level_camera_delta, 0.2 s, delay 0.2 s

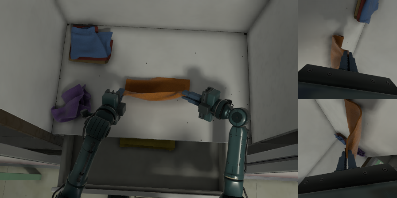R 147 1009 298, -79 39 48, -2 76 -65, 7. L -88 995 302, 27 63 73, 4 -76 65, 3. Base. Camera 1916, 1 96 27, 100 -1 0

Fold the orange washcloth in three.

R499523467501501498498 L499524466501501500497 B500500500
